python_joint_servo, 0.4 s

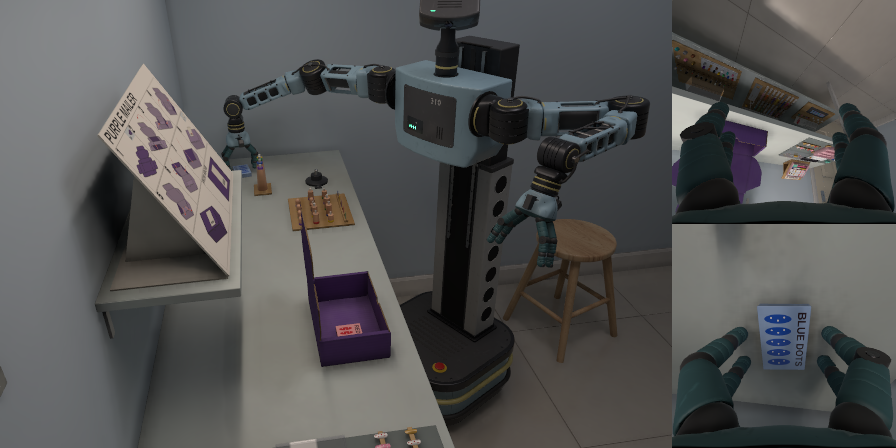R joints 86 82 -110 52 105 -71 -14, 360 -685 791, 0 0 -100, 94 -34 0, 76, tips 19 -45 131, 19 47 131, -19 47 131, -19 -47 131. L joints 85 137 -85 140 92 -63 -87, 290 456 931, 44 0 -90, 0 100 0, 112, tips 18 66 131, 19 -66 131, -19 -66 131, -19 66 131. Torso joints 630. Base. Camera 1266 1072 1620, -53 -70 -49, -78 62 -4
right.servo_j([1.495, 1.437, -1.915, 0.899, 1.835, -1.242, -0.236])
right.gripper.move(0.076)
right.move_thumb(0.019, -0.045, 0.131)
right.move_index(0.019, 0.047, 0.131)
right.move_middle(-0.019, 0.047, 0.131)
right.move_ring(-0.019, -0.047, 0.131)
left.servo_j([1.490, 2.398, -1.485, 2.445, 1.608, -1.094, -1.517])
left.gripper.move(0.112)
left.move_thumb(0.018, 0.066, 0.131)
left.move_index(0.019, -0.066, 0.131)
left.move_middle(-0.019, -0.066, 0.131)
left.move_ring(-0.019, 0.066, 0.131)
torso.move(0.630)
base.move(0.000, 0.000, 0.000)

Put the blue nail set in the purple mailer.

right.servo_j([1.431, 1.404, -1.926, 0.859, 1.892, -1.189, -0.259])
right.gripper.move(0.063)
right.move_thumb(0.019, -0.037, 0.131)
right.move_index(0.019, 0.041, 0.131)
right.move_middle(-0.019, 0.041, 0.131)
right.move_ring(-0.019, -0.040, 0.131)
left.servo_j([1.490, 2.398, -1.485, 2.446, 1.607, -1.094, -1.515])
